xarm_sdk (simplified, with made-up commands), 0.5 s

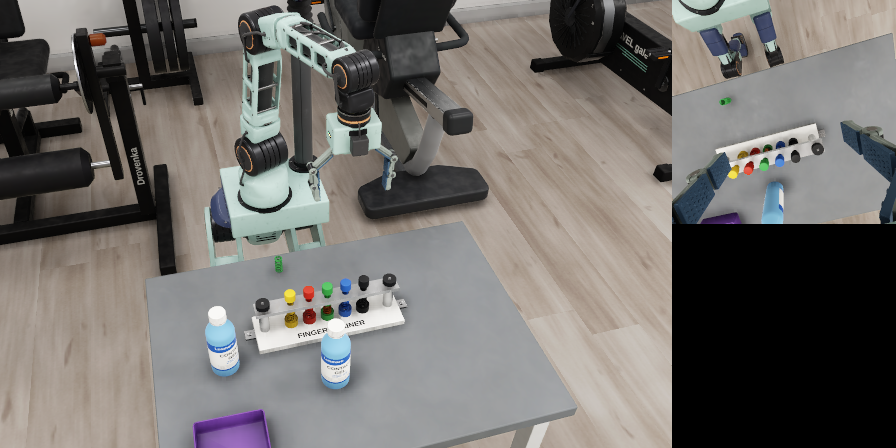R 410 131 1156, 0 0 -100, 0 100 0, 138. Base. Camera 1436 -186 2034, -72 20 -67, 26 97 1
arm.set_servo_cartesian([410.1, 130.6, 1156.1, -180.0, 0.2, -180.0])
arm.set_gripper_position(850)
base.move(0.0, 0.0, 0.0)

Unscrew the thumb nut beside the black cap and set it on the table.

arm.set_servo_cartesian([412.3, 130.4, 1155.0, -180.0, 0.0, -180.0])
base.move(97.3, -21.4, 0.0)
